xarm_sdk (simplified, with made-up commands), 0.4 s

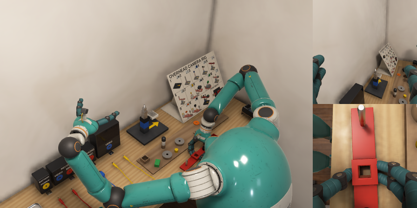R 283 -103 21, -2 34 -94, 100 5 0, 33, tips 0 -25 144, 12 25 146, -12 25 146. L 465 343 472, 50 -87 -7, -87 -49 -12, 126, tips 0 75 145, 12 -74 147, -12 -74 147. Base. Camera -394 899 1297, 55 -56 -62, -70 -71 2
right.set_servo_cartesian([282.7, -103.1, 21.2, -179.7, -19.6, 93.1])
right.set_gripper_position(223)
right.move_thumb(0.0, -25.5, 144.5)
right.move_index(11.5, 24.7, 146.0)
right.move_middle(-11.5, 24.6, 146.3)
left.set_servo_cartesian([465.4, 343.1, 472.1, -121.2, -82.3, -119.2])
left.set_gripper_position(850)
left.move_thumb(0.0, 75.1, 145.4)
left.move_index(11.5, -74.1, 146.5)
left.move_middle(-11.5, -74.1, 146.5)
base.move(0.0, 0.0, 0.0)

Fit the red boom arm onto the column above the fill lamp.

right.set_servo_cartesian([292.5, -101.7, 60.3, -179.8, -19.6, 93.2])
right.set_gripper_position(120)
right.move_thumb(0.0, 17.0, 118.8)
right.move_index(11.5, -10.3, 130.1)
right.move_middle(-11.5, -11.4, 129.4)
left.set_servo_cartesian([465.3, 343.1, 472.1, -121.2, -82.3, -119.2])
base.move(-0.1, 0.0, 0.0)
